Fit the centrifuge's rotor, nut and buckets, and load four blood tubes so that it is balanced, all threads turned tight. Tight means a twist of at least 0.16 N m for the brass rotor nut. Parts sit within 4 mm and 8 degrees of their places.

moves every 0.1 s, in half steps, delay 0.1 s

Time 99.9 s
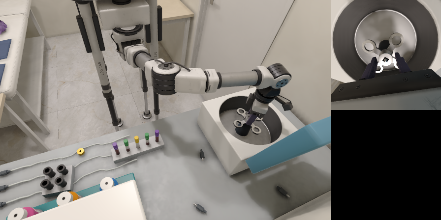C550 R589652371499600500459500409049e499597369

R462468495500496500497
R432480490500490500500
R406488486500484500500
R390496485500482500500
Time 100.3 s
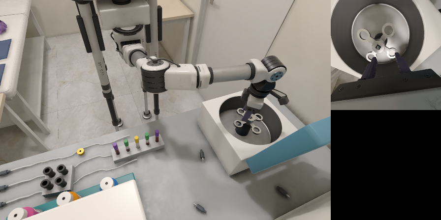C550 R578647370500600499464499407048e491594366

R386498485502480502500e389502473
R386500487502480502500
R386502487500478502500
R386502485500478502500
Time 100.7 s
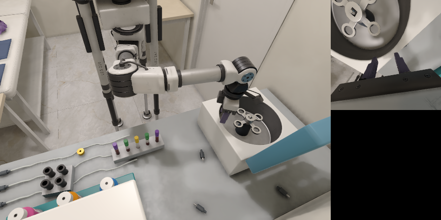C550 R551647367500600499480499402046e461593360

R386500485502478502500
R386502485502478502500
R386502485500476500500
R386500485500476500500
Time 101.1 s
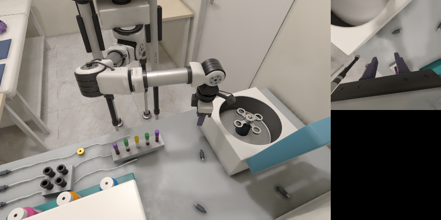C550 R530647364500600500494500400046e443595361

R386500485500476502500
R386500485502476502500
R386500485502474502500
R386500485500474502500
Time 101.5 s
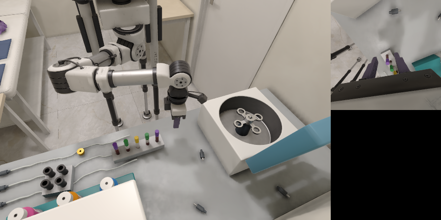C550 R506647360500600500513500401046e419598368

R388500485500476502500e406512562
R388502485500476502500e410502572
R386500485500476500500e416506578
R386500485500476500500e424500584
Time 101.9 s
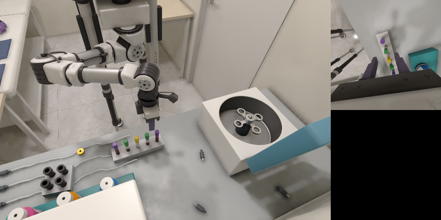C550 R481647357500600500531500405046e398602381

R388500485500476502500e430492588
R388502487500476502500e440504584
R386502487502476502500e448500583
R386506485502476500500e458492583
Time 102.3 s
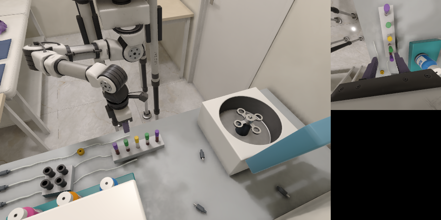C550 R454647354500600500549500413046e380602404

R388510485500476500500
R390518487500476502500
R392526485500478502500
R394538485500480502500
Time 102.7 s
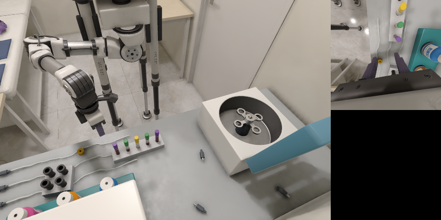C550 R430651350500600500563500422046e373607418

R400550487500480500500
R412566488500480500500
R424580490500482502500
R444592493500486502500
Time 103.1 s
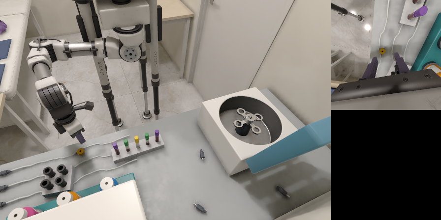C550 R413662348501600501572500431046e370614426

R464596495500490500500
R482580496498494500500
R494556498
R498528500
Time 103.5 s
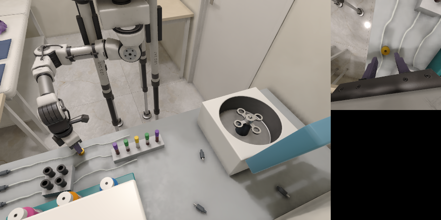C550 R406681347501600500577500436046e369625430

hold
hold
hold
R504518504
R508536508500502500500
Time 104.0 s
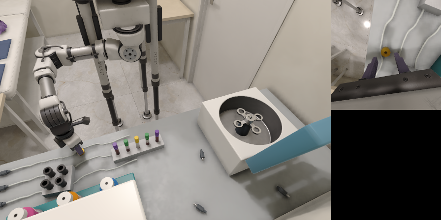C550 R406683347500600500577500436046e369626430

R506540506
R502532500
R500520500
hold
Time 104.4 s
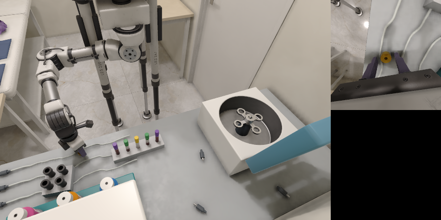C550 R407690348500600500576500435046e369628430

hold
R500500500500500500472
hold
hold
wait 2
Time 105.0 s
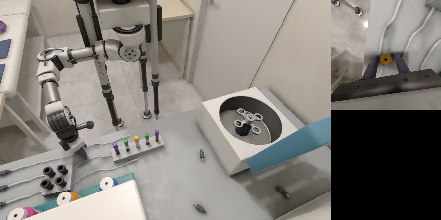C550 R407691348500600500576500435045e369629430

hold
hold
hold
R502476500500498500500
R502448500500496500500
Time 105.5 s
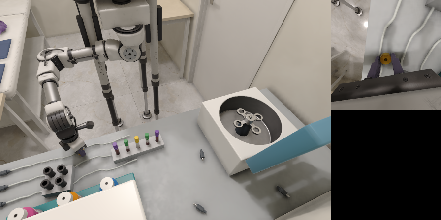C550 R407690348500600500576500435029e369628430

R506420502500490500500
R512402502500484500500e500456492
R524394503500480500500
R534396503502478500500
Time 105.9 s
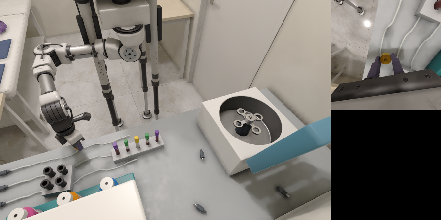C550 R408675348500600500581500441029e369621430

R548404505502476500500
R560410506500476500500e513424476
R574420508500476500500e515422476
R586430510500474500500e521442461
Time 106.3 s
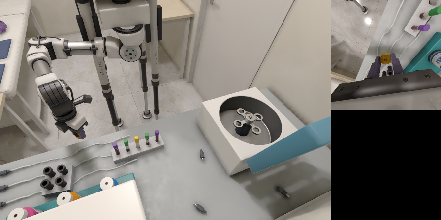C550 R420652349500600500590500457029e372604424

R594446510500474500500e523462451
R600458509500474500500
R604470511500474500500
R608480513500472500500
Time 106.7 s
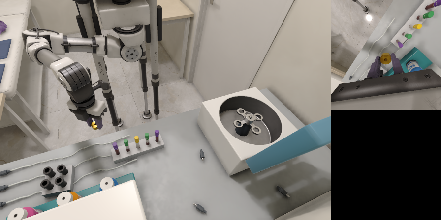C550 R438642351500600500596500473029e376598415

R610488511502472498500
R610492511500472498500
R610496511500472498500
R610500511500472500500
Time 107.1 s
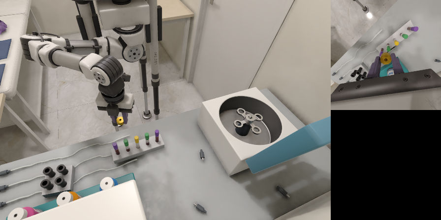C550 R461639354500600500600500494029e385594400

R608500511500470500500e568482426
R610500513500470498500e574482430
R610498513500472498500e580500426
R610500513500472500500e588508426
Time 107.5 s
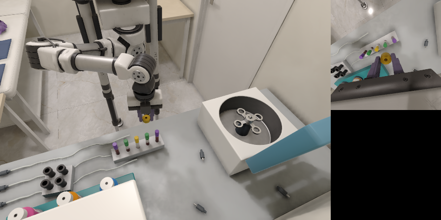C550 R484639357500600500599500515029e399591384

R610500511500472500500
R610500511500472498500
R610498511500472498500
R608500511500472500500
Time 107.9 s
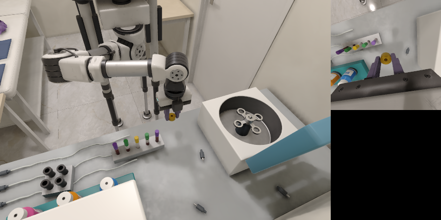C550 R511639360500600500593500538029e425591367

R610500513498472500500
R610500513498472498500
R610498511500472498500
R608498511500474498500
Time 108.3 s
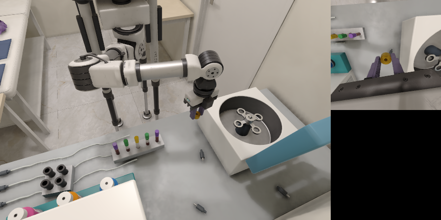C550 R535639363500600500583500556029e448591361

R610498513500474498500
R610500513500474500500
R610500511500476500500
R610500511500476498500
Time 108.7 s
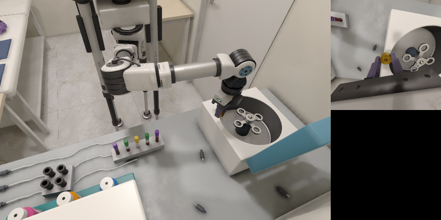C550 R558639366499600500570500571029e472592361

R610498511498478498500
R608502511498478498500e607494535
R602512511500480498500e597500537
R590520508500484498500
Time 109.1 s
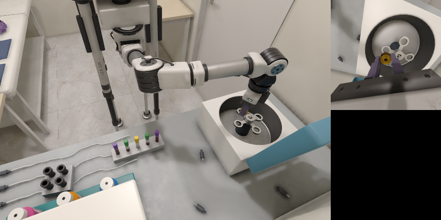C550 R581639368499600500557500582029e495593368

R560530504
R528534499
R508522498
R500506498500498500500
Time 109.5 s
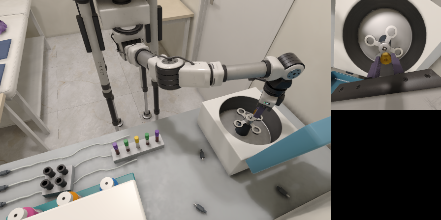C550 R592645369500600500553500585029e503596371

hold
R500500500500500500500
R498500500
R492502504
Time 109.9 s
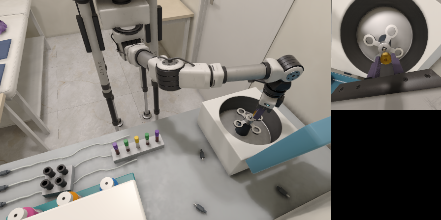C550 R593646369500600500553500585029e503596371

R486502506
R484504508
R484504510
R490508506
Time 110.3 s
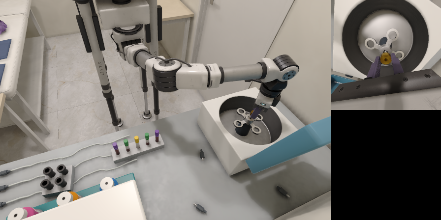C550 R589647371500600500553500585029e499596369

R498512502
R500514500
R500512500
hold
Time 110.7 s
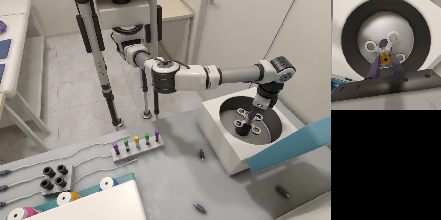C550 R589649371500600500553500585029e499597369

hold
R502504500500522500500
R500504500500548500500
R500502500500576500500
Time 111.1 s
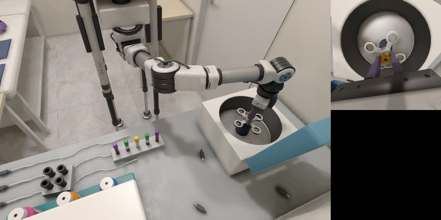C550 R589649371500600500561500579029e499597369

R500502500500596500500
R500502500500608500500
R500500500500610500500
R500500500500610500500
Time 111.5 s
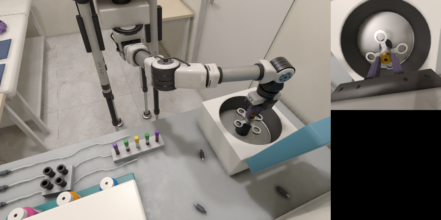C550 R589649371500600500598500520029e499595370

R500500500500608500500
R500500500500608500500e498478508
R500500502500610500500
R500500502500610500500
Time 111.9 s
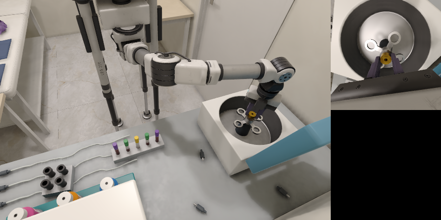C550 R589649371500600500583500444029e499591371

R500500502500608498500
R500500500500608498500e498502498
R500500500500608500500
R500500500500610498500
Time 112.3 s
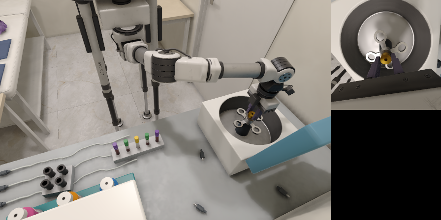C550 R589649371499600500508500400029e499589372

R502500502500610498500e498504496
R502500502500610500500
R502500502502608500500
R500500502502608500500e498502500
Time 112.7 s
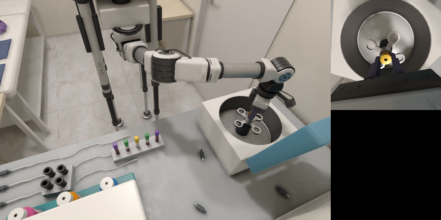C550 R589649371500600500441500419029e498589372

R500500500500608500500e500510496
R502500500500610498500
R502500502500610498500
R502500502500610498500e500504498
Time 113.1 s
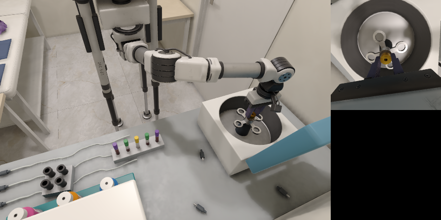C550 R589649371500600500400500496029e499588372

R502500500502608498500
R502500500502608498500
R502500500500606498500
R502500500500588498500
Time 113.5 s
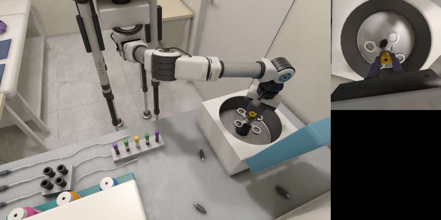C550 R589649371500600500420500561029e499588372

R502500502500562498500
R502498502500534500500
hold
hold
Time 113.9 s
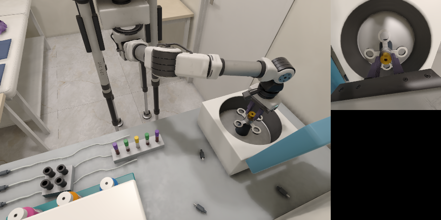C550 R589649371499600500450500587029e499585373

R500500500500500500500
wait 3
R500500500500500500510
R500500500500500500508
hold
hold
R500500500500498500500
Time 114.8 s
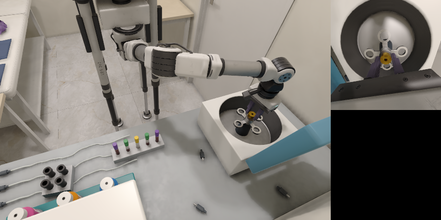C550 R589649371499600500450500587038e499585373

R500500500500482498500
R500500500500460498500
R500502500500432500500
R500502500500408500500
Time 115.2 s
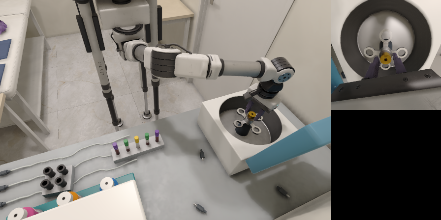C550 R589649372500600500434500575037e498587372

R500502500498396500500
R500500500498394500500
R500500500500394500500
R500502500500392500500
